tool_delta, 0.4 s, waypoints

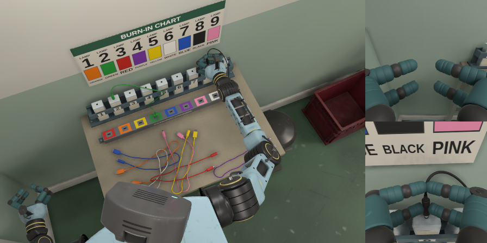R 84 1161 823, -35 24 90, 93 1 36, 0, tips 19 -6 108, 19 6 108, -19 10 108, -19 -11 108. L -554 1149 272, -37 9 93, 93 0 37, 22, tips 19 19 109, 19 -19 109, -19 -19 109, -19 19 109. Base. Camera 2125, -1 91 41, 100 1 0

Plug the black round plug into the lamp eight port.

R499499499500509500500t500504498i500492495m500493496r500507495 L500500500499500500499t500501500i500500500m500499500r500500500 B500501500
